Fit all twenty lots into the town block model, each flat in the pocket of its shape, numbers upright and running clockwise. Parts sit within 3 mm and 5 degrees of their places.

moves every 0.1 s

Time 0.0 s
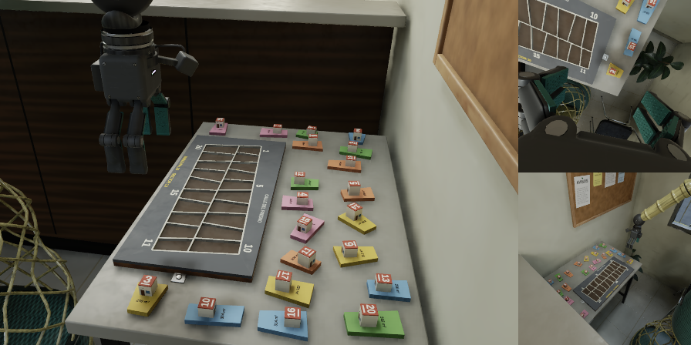C530 R461573391501600500492500400112e376430387

hold
B503500505
B510500518
R502501502 B519501536
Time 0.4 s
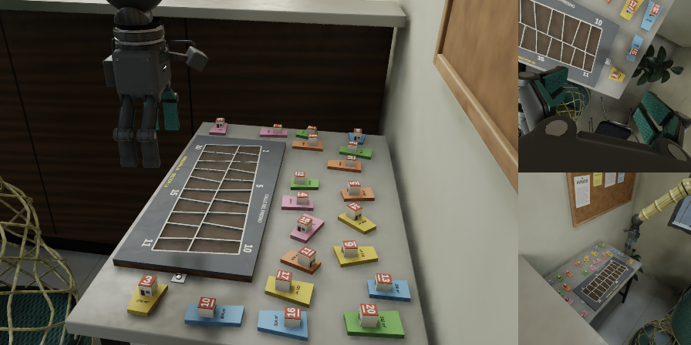C530 R466572397501600500496500400112e380430389

B527501550
B532502558
R501500502 B533502563
B532502560
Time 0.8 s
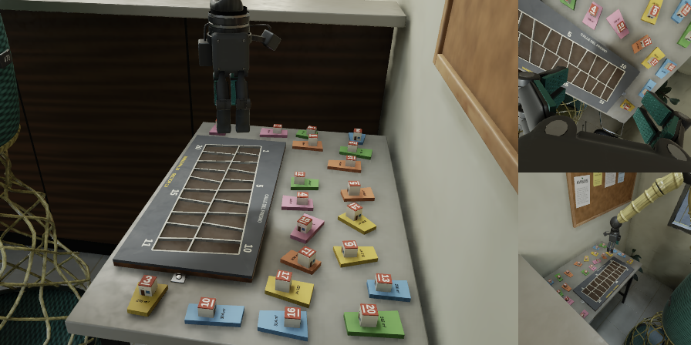C530 R494573430501600500514500401112e408430404

B529501551
B522501539
R498499498 B513501524
hold
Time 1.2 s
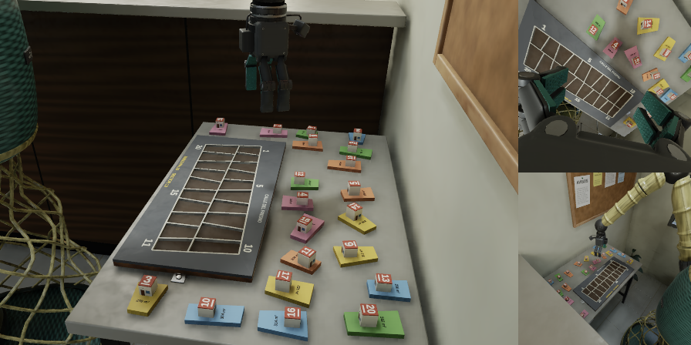C530 R506573449500600500524500403112e426430418

R496497497
hold
hold
hold
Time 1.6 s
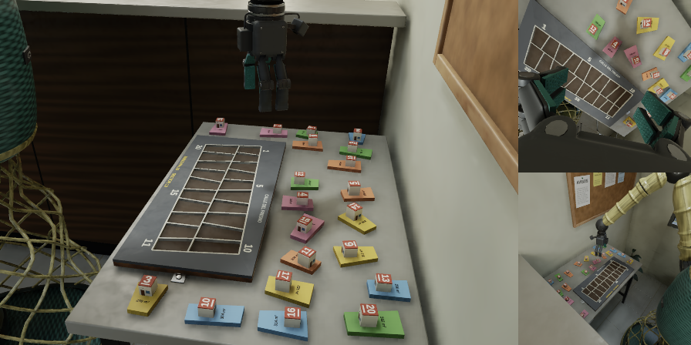C530 R505573448501600500524500403112e426430418

R500500501
hold
hold
hold
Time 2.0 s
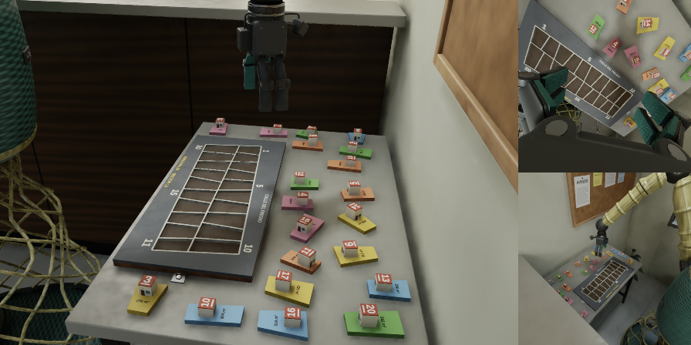C530 R505573448501600500524500403112e426430418

R503503500500499500460
R508507498500498500460
R518516496500496500460
R527524494500494500460
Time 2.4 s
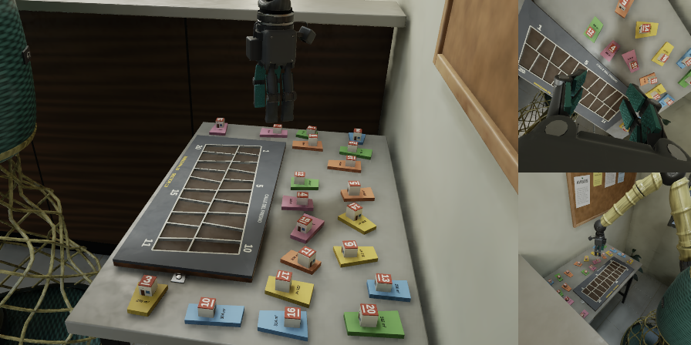C530 R509576447501600500527500404069e431434417

R532529492500493500471
R533530492500493500500
R533530492500492500500
R534530492500492499500
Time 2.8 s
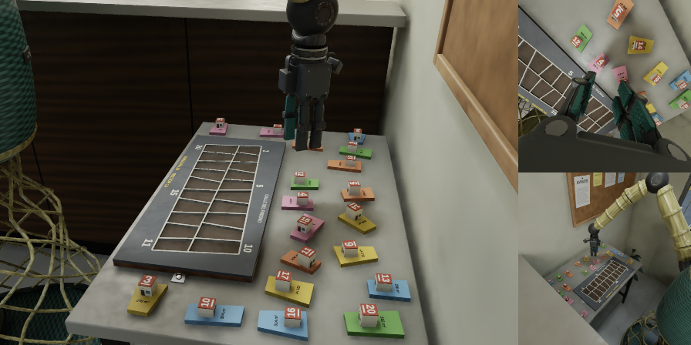C530 R526591444499600500539500408040e446447414

R534531491500493499500
R534531491500493499500
R534530492500492499500
R533530492500492499500
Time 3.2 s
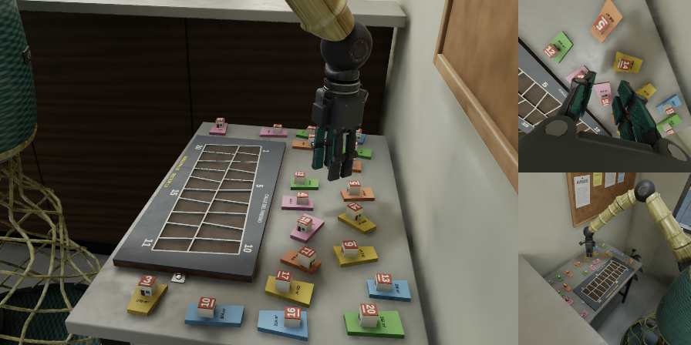C530 R539603440500600500548500412040e459462412

R532529492500493499500
R529526493500493500500
R521518496500495500500
R512510498500498499500e507514496
